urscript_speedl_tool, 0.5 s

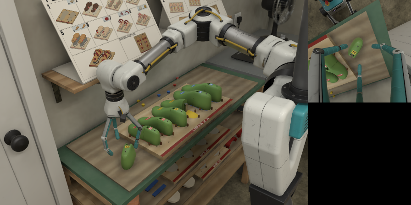R -153 692 832, 0 100 0, -99 0 14, 90, tips 0 -51 199, 44 26 200, -45 26 200. Base. Camera 785, -3 53 85, 100 5 0

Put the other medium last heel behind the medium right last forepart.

speedl(in_tool([0.001, 0.000, 0.038, 0.00, 0.00, 0.03]), a=5)
rq_move(124)
set_thumb([0.000, 0.000, 0.000])
set_index([0.000, 0.000, 0.000])
set_middle([0.000, 0.000, 0.000])
set_base([0.000, 0.000, 0.000])
